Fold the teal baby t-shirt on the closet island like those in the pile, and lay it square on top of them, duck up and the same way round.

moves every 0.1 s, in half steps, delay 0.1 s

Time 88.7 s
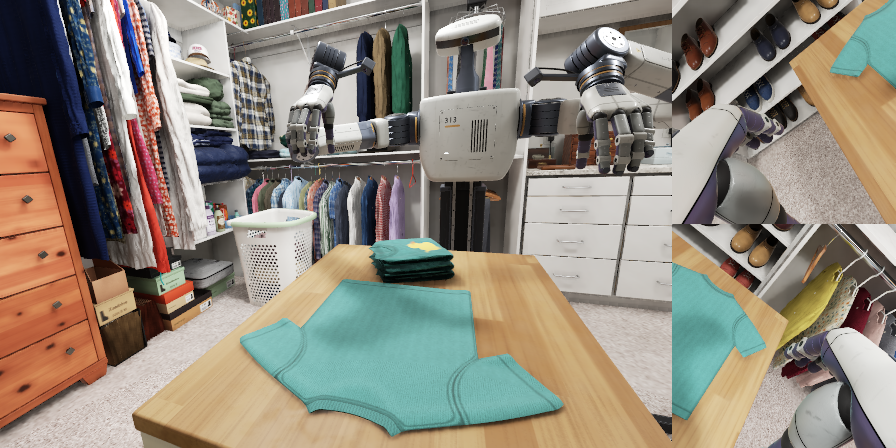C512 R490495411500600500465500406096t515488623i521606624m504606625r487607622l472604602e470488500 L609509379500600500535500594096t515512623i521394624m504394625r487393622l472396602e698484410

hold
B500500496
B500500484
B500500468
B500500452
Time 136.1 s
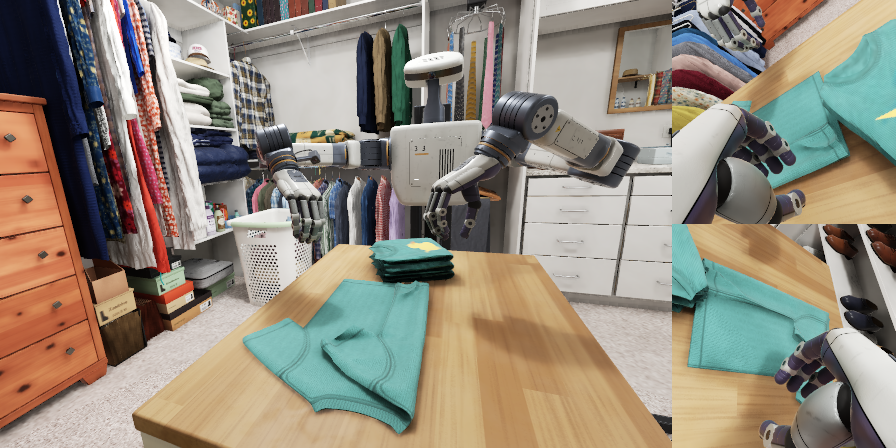C512 R480539399492599493566500425036t515521624i521572625m504572625r487573622l472574609e446496498 L550536381499600493599500485023t515472624i521434626m504434626r488433622l472431609e642511415

R474500528500508500500 L467500506500510500500e468492498 B499493522
R474498528500508500500 L466498508500510500500e468490498 B499493521
R475500526500508500500 L469500505500508500500 B499493520
R475500526500508500500 L469502505500508500500 B499494519
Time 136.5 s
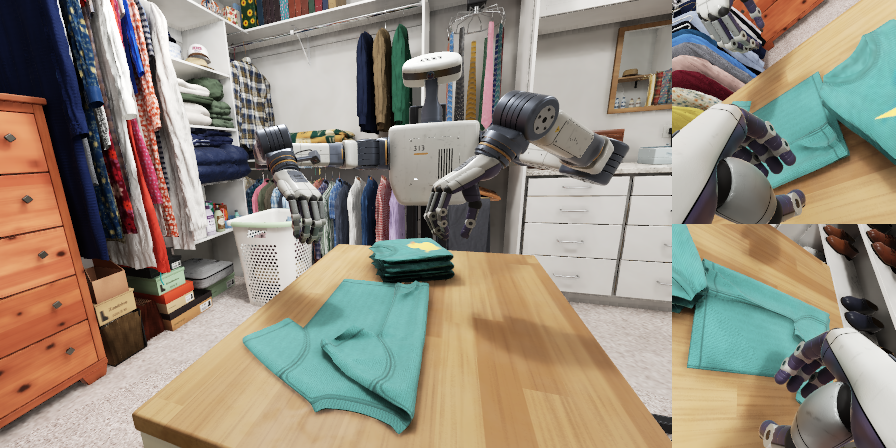C512 R480539399492599493567500425036t515521624i521572625m504572625r487573622l472574609e443496497 L550536381499600494599500485023t515472624i521434626m504434626r488433622l472431609e640509419

R475500523500508500500 L470500503500508500500 B499494519
R478500521500508500500 L473498503500508500500 B498495518
R481500521500508500500 L476500504500506500500 B498495517
R478500521500508500500 L477500505500506500500 B499495515
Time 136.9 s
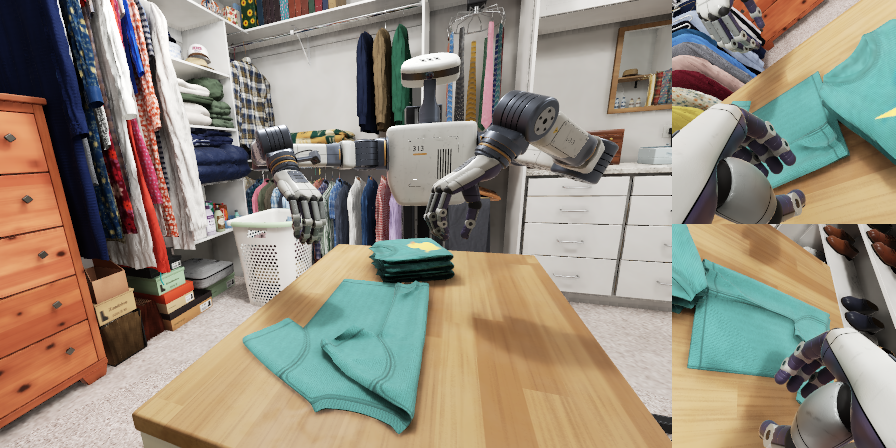C512 R480539399492599493566500425036t515521624i521572625m504572625r487573622l472574609e440497496 L551536381499600494599500485023t515472624i521434626m504434626r488433622l472431609e638509423

R481500518500506500500 L477500502500506500500 B500495514
R481502515500504500500 L477500502500506500500 B499496513
R484500515500504500500 L480500502 B498497512
R487498515500504500500 L484500504499504501500 B499497511
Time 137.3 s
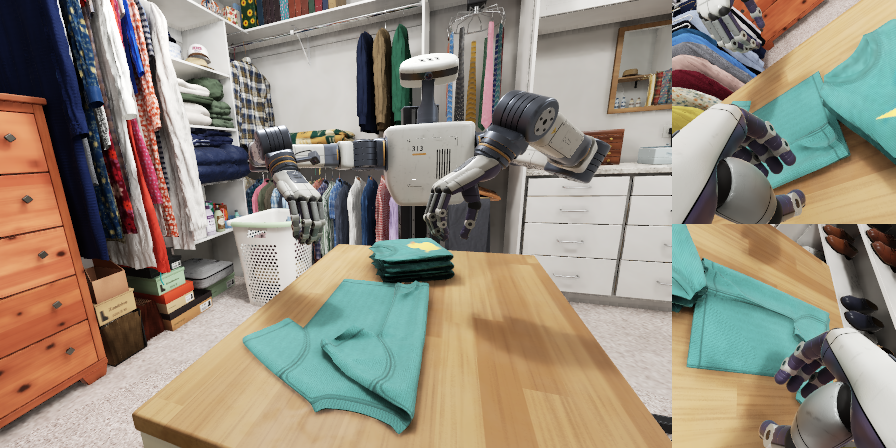C512 R479539399492599493567500425036t515521624i521572625m504572625r487573622l472574609e439497496 L550537381500600494599500485023t515472624i521434626m504434626r488433622l472431609e636508425

R488498514500504500500 L486500502499504501500 B500497510
R488502508501504499500 L484502501500504500500 B499497509
R490502507501504499500 L487502501 B499498508
R493500510 L490498504500502500500 B500498506
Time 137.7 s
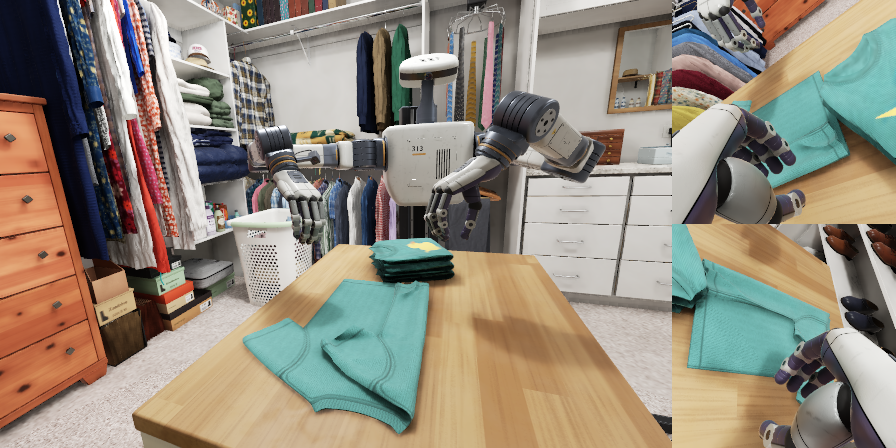C512 R480539399493600493566500425036t515521624i521572625m504572625r487573622l472574609e437498495 L550536381499600493599500486023t515472624i521434626m504434626r488433622l472431609e635508428

R494500505500502500500 L493500501500502500500 B500499505
R494502503 L494502497 B499499504
L496500498500502500500
hold
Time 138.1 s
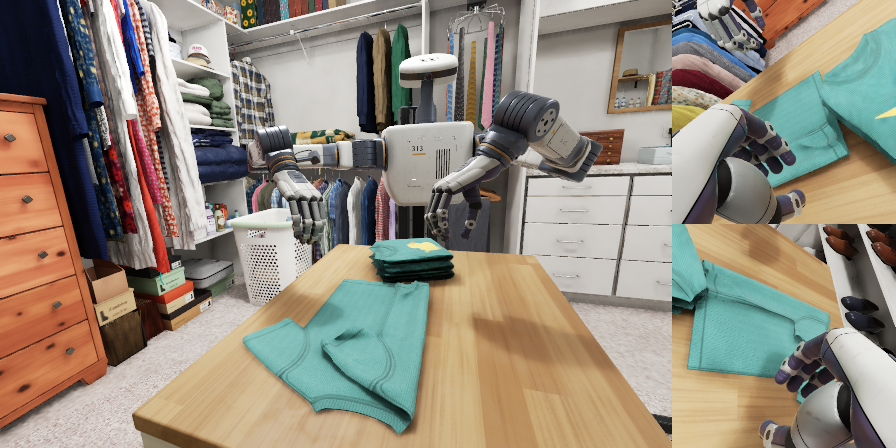C512 R480539399493600493567500425036t515521624i521572625m504572625r487573622l472574609e437498495 L551537381499600493599500486023t515472624i521434626m504434626r488433622l472431609e634508429

hold
R500500500
hold
hold
R496500490 L489500505t500501500i500499500m500499500r500499500l500499500
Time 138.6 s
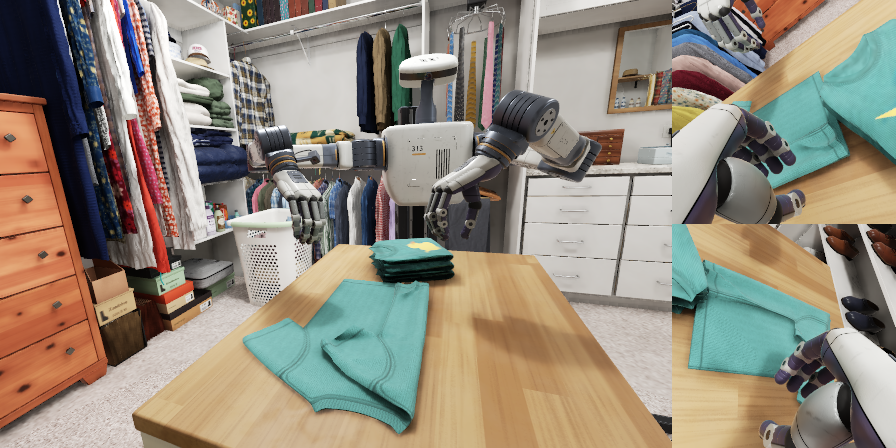C512 R480539399493600493567500425036t515521624i521572625m504572625r487573622l472574609e437498495 L550536381499600493599500485023t515472624i521434626m504434626r488433622l472431609e634508428

R494502479 L476500509500502500500
R492502469 L464502515i500499500
R492502466 L461502514500502500500
R490502463 L460502516500502500500
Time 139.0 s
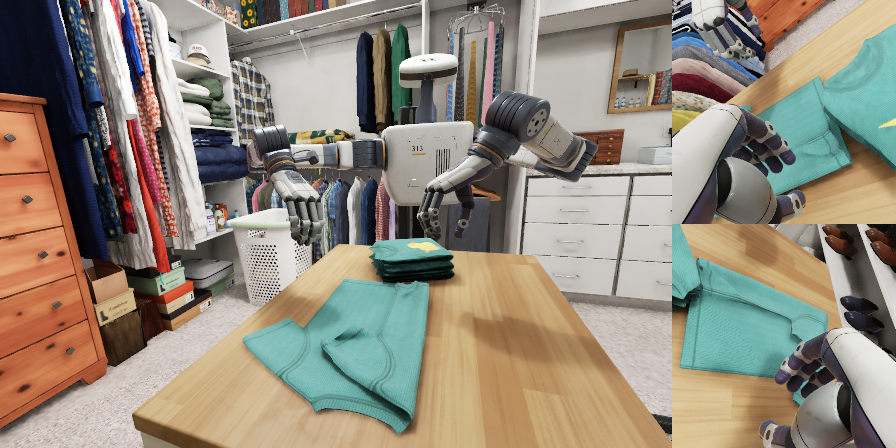C512 R479539395493600493567500425036t515521624i521572625m504572625r487573622l472574609e438498491 L546536383499600493599500484025t515473624i521433626m504433626r488432622l472430609e630508428

R488502461 L456502517500504500500
R488504459 L454502518
R488506459 L453504520500504500500
R490508457 L453506520e469488502
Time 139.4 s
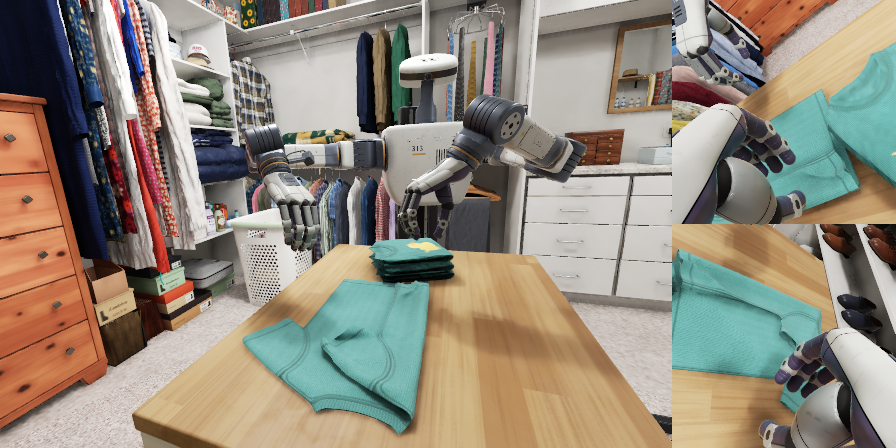C512 R477540388493600493567500425036t515521624i521572625m504572625r487573622l472574609e440498486 L538537386499600494598500482025t515473624i521433626m504433626r488432622l472430609e625508429

R489510456 L450506520500504500500e467478503
R489510456 L448506521499504501500e469474502
R489512456 L448508521499504501500e467474503
R489514456 L451510521500504500500e464482506
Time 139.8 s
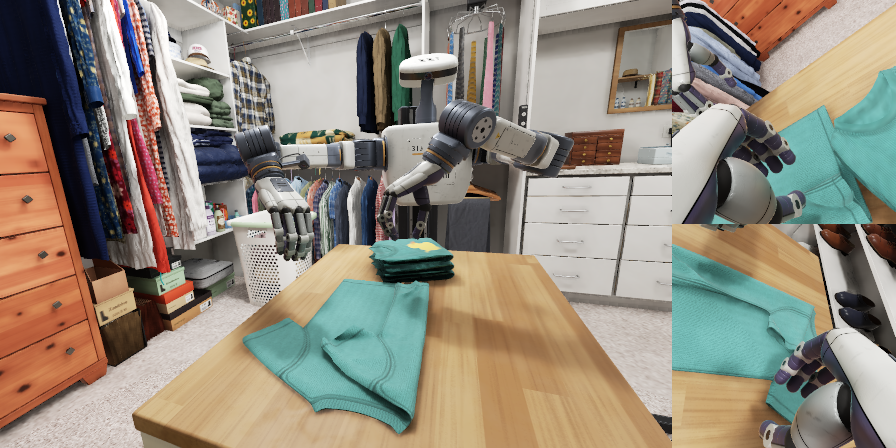C512 R475542380493600493567500426036t515521624i521572625m504572625r487573622l472574609e443498479 L529538389499600493598500480025t515473624i521433626m504433626r488432622l472430609e618504429

R489514456 L450510520500504500500e460478507
R490516457 L451512521500504500500e462484509
R490516457e515508478 L453514520499504501500e460484510
R490516457499502501500e527500464 L454514518501504501500e463494510
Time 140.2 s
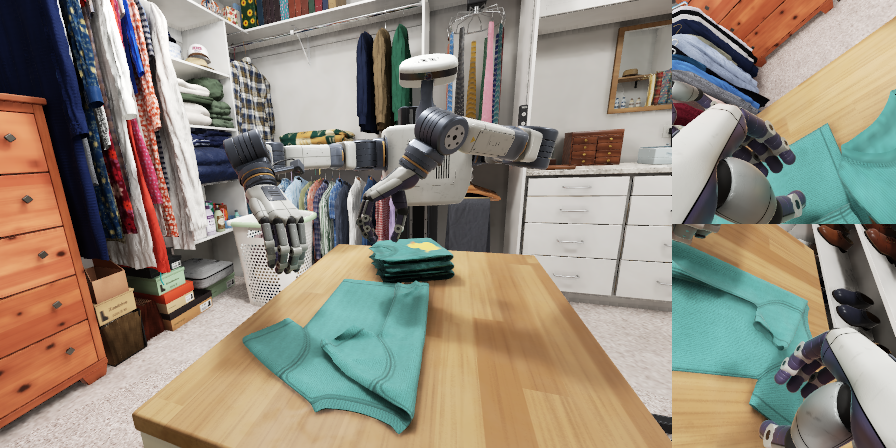C512 R473544372493600493567500426036t515521624i521572625m504572625r487573622l472574609e448499471 L519540394499600493597499477025t515473624i521433626m504433626r488432622l472430609e611500431

R490518460 L456516517500504500500
R491520462 L453520520
R491522464 L453526520
R493524463 L456534520
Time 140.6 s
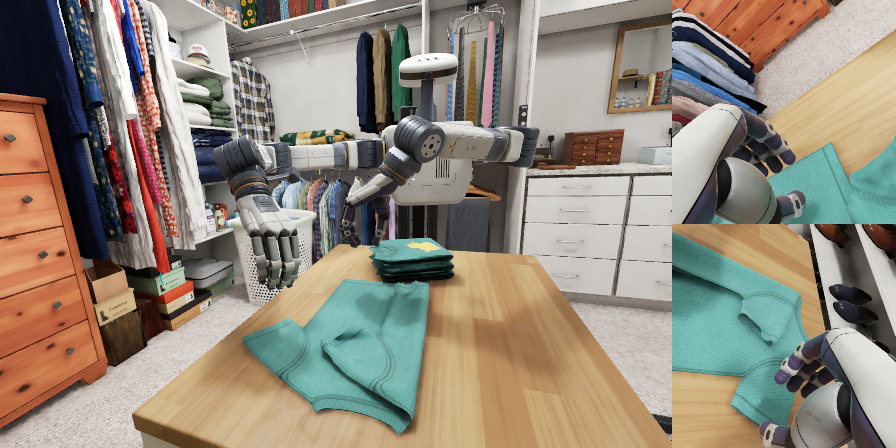C512 R470548363493599493566500425036t515521624i521572625m504572625r487573622l472574609e454501462 L509544398499600493597500475025t515473624i521433626m504433626r488432622l472430609e600501434

R494526464 L461540517
R494530467 L474542511
R495534472 L486542505
R496534482 L494542503
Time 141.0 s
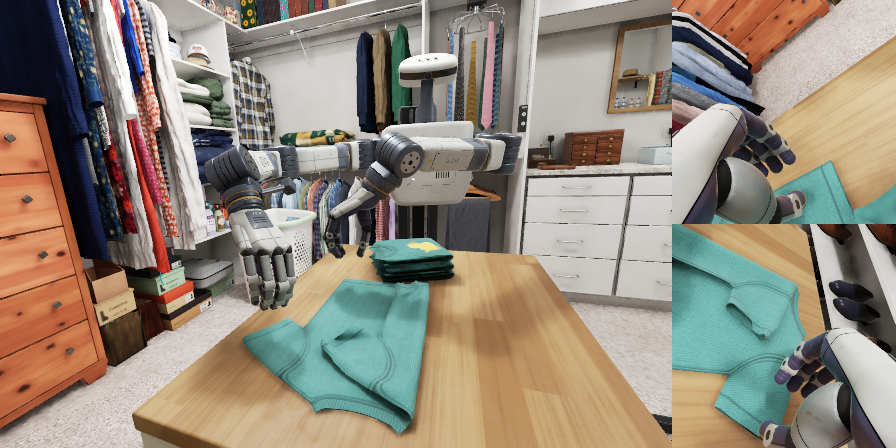C512 R469553357493599493566500425036t515521624i521572625m504572625r487573622l472574609e459503457 L502550400499600493597500475025t515473624i521433626m504433626r488432622l472430609e595504437

R499534490 L499540501
R499530496 L499538501
R499532499 L499538501
R500528500 L500536500
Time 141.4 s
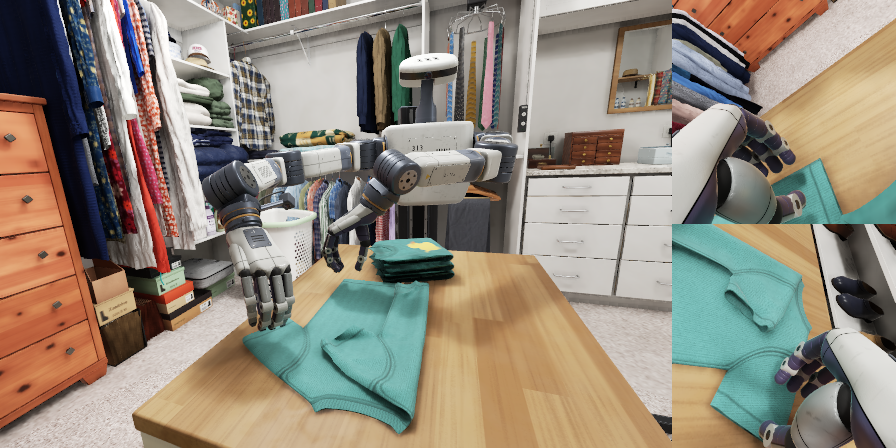C512 R469560354493599493566500425036t515521624i521572625m504572625r487573622l472574609e463506454 L502558401499600493597500475025t515473624i521433626m504433626r488432622l472430609e594508437

R500526500 L501530499
L500518500
R500506500
hold
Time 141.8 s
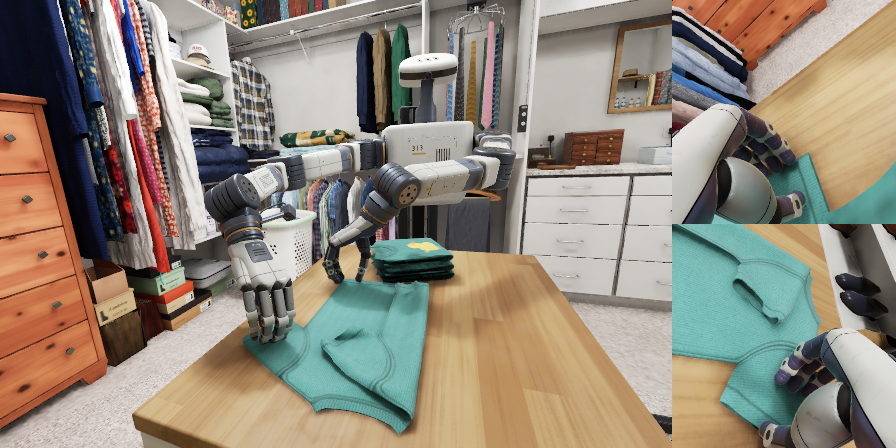C512 R469564354492599493566500425036t515521624i521572625m504572625r487573622l472574609e463509454 L502564401499600493597500475025t515473624i521433626m504433626r488432622l472430609e593512438

L500500500
hold
R500502500 L500502500
R500504500 L500504500
R500506500 L500506500
R499508499 L500508500
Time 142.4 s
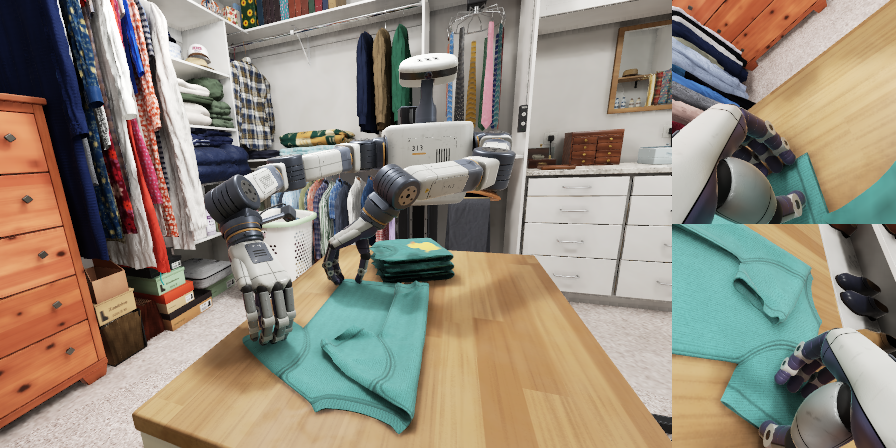C512 R469565354492599493566500425036t515521624i521572625m504572625r487573622l472574609e463509454 L502565401499600493597500475025t515473624i521433626m504433626r488432622l472430609e593512438

R499508499 L500508500
R500508500 L500508500
R500508500 L500508500
R499510499
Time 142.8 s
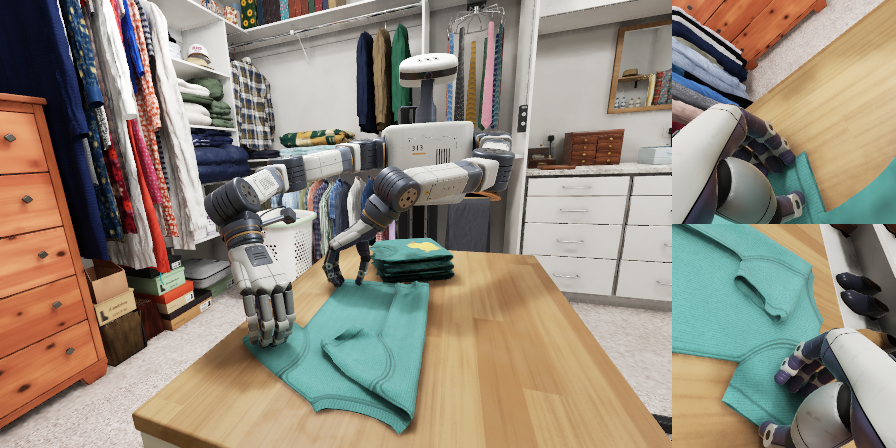C512 R469566354493599493566499425036t515521624i521572625m504572625r487573622l472574609e464510454 L502566401498600493597500475025t515473624i521433626m504433626r488432622l472430609e593513438

R499510499i501500500 L500508497500500500500t501501500i500499500
hold
Rt500501500
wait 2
Rt500505500i500496500m500495500r500495500l500495500 Lt501496500i500504500m500506500r500505500l500505500
R500510497 L503508497
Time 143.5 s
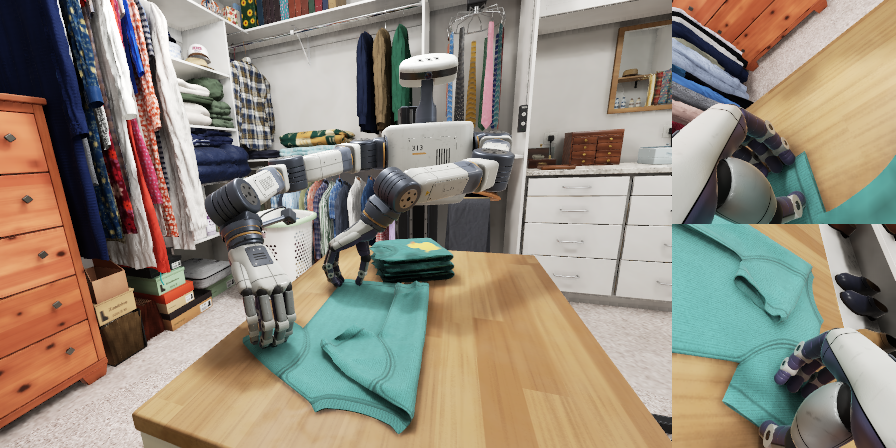C512 R469566354493599492566499425036t515521624i521572625m504572625r487573622l472574609e464510453 L502566401498600493597500475026t515474624i521433625m504433626r488432622l472430609e593513439

R502510496r500495500l500495500 L506508497t500495500i500504500m500506500r500505500l500505500
R503510494t500504500i500496500m500495500r500494500l500495500 L507508496t500496500i500505500m500506499r500505500l500505500
R503510494i500496500m500495500r500495500l500495500 L507508496t500496500m500506500r500505500l500505500
R503510494t500504500m500495500r500494500l500495500 L507508496t500496500i500504500m500506500r500505500l500506500
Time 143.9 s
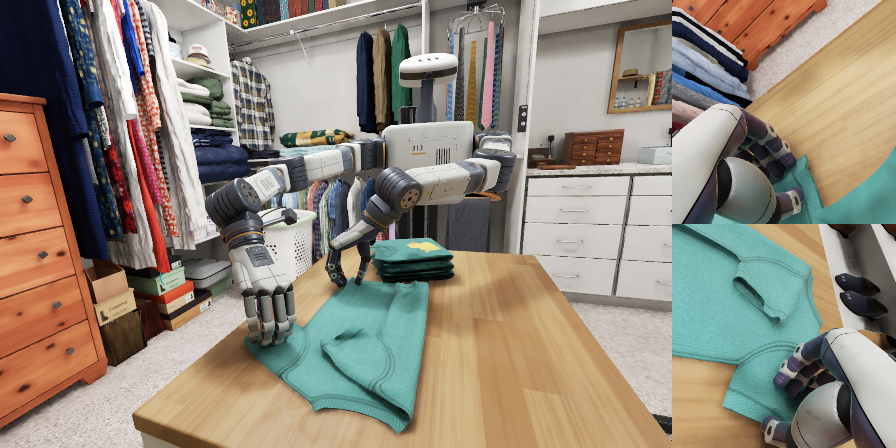C512 R469566353493599492566499425027t515526624i521568625m504567625r487567622l472569609e465510453 L502566401498600493597500475016t515469624i521437625m504440626r488438622l472436609e594513438

R503510494t500504500i500497500m500495500r500494500l500495500 L507510496t500496500i500505500m500505500r500505500l500506500
R503512494t500504500i500497500m500495500r500494500l500495500 L507510496t501496500m500506500r500505500l500506500
R503510494t500504500i500497501m500495500r500494500l500495500 L507508496t501496500i500505500m500506500r500505500l500506500
R503510494t500504500i500498501m500495500r500494500l500495500 L507510496t501495500i500505500m500506500r500505500l501506500
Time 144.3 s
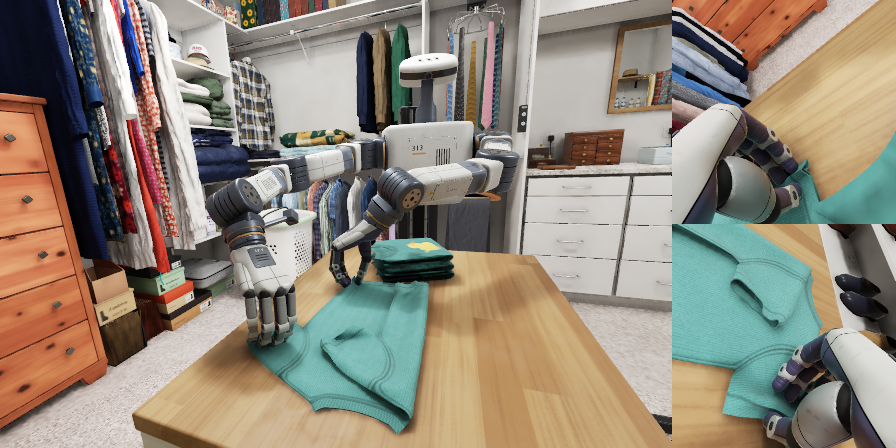C512 R470566352493599492566499425016t514530624i521563625m504560625r487559622l472561609e466510451 L503566401498600493597500475004t515465624i521443625m504448626r488445622l472445609e596513437

R503510494t501505500i500497501m500495500r500494500l500495500 L506510495t500495500i500505500m500505499r500505500l501506500
R503512494t500505500i500496500m500495500r500494500l500495500 Lt500495500i500506500r500505500
Rt500505500i501496500m500495500r500494500l500495500 L504510496t500493500i500506499r500504500
R500512497t500505500i501496500m500494500r500495499l500495500 Lt501496499i500504499
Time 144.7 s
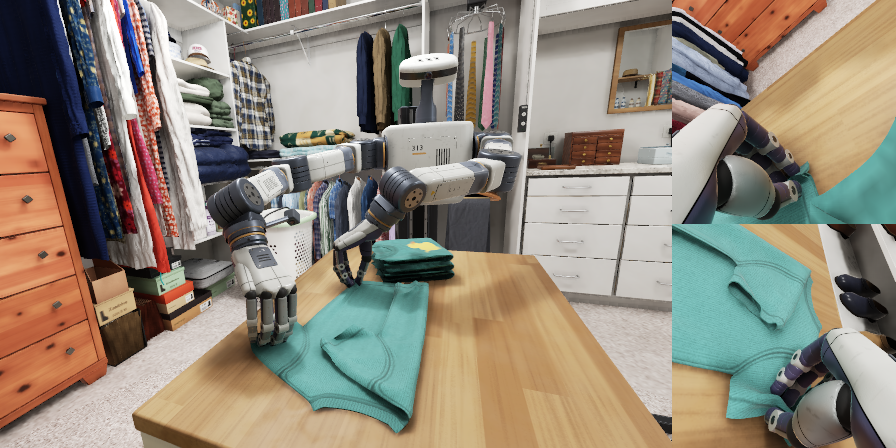C512 R471566352493599492566499425007t515534624i520558625m504555626r487552622l472556609e467510451 L504566400498600493597500475000t514463625i521447626m503450626r487450622l473451610e596513437

Rt500506500i500496501m500494500l500495500 Lt502479492i499511495m501508496
R499512499t500506499i500496500m500494499 L502510496t505463481i498521490m502512493
Rt500508500i500494500r500499500 Lt507453471i497527486m502516491
Rt500503499i500493499
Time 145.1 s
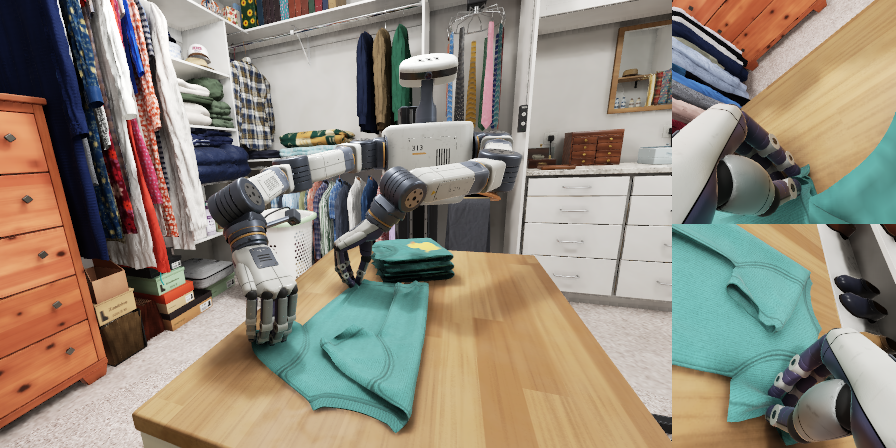C512 R471566351493599492566499425000t514536625i521554626m504550627r487547621l472550609e468510450 L504566400498600493597500475000t515461625i521448626m502452626r487453622l473451609e597513437

Rl500499500 Li497527486
Rt501515495i499493497m500494497
Rt504533487i498486494m501490495
Rt507547474i498479488m502486492
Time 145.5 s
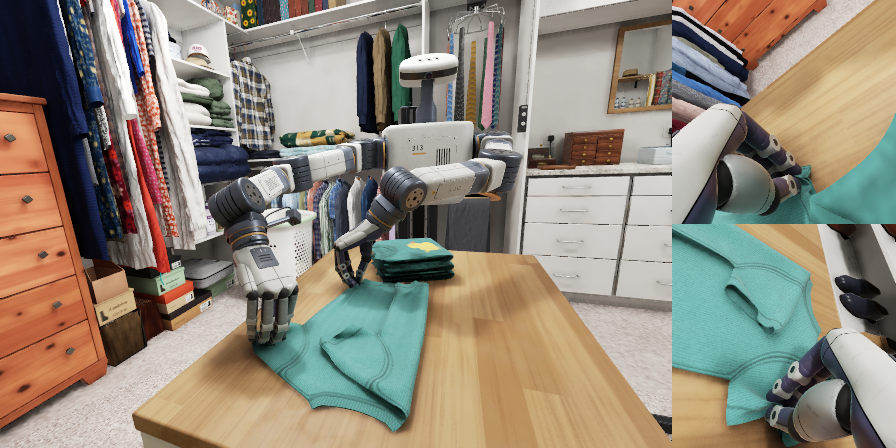C512 R472566351493599492566499425000t514535626i521550625m504549626r487547621l472549609e468510450 L504566400498600493597500475000t515460625i522448626m505452626r487453622l473451609e597513437

R497506500503498503500t508550470i498476487m502485491 L500506497
R499494499 L500502497503500500500
R500484497503496506500 L503498497503502503500
R503476497 L503496497
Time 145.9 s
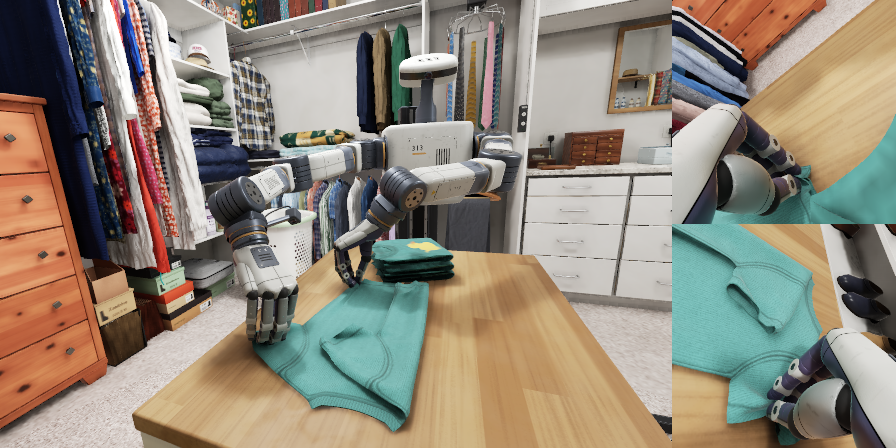C512 R471565351491599494567501426000t515539625i521552626m504550626r487547621l472549609e468509450 L504566400498600494597501475000t515460625i521448626m505452626r487453622l473451609e597513437

R509472497500496506500 L504492499501502504500
R513472496 L504490499503502506500
R514474495498496504500 L506492497503502506500
R516474493498496504500 L506492497503502506500
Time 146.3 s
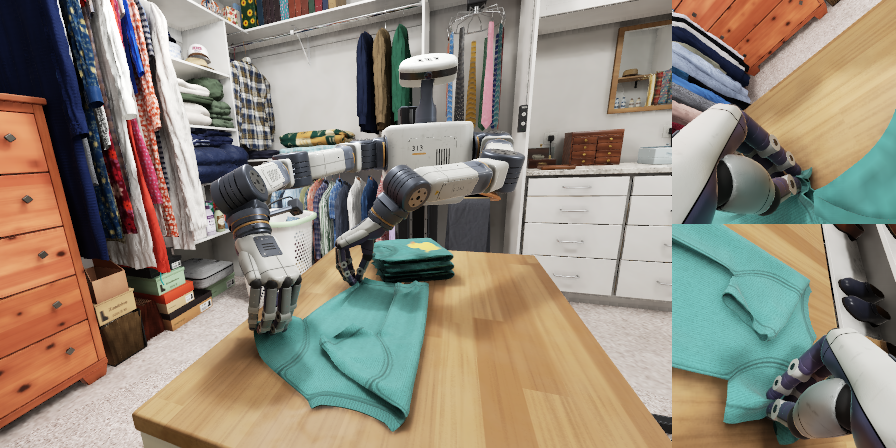C512 R473561351488599493568503427000t515539625i522552626m504550626r487547621l472549609e468507450 L505564400495600495596503473000t515460625i521448626m505452626r487453622l473451609e598514436

R517478495500494506500 L504492499503502506500
R519478493500494506500 L506492497503502506500
R521480494500494506500 L506494497503502506500e511496495
R523482492498496507500 L507494496503502506500e513492493
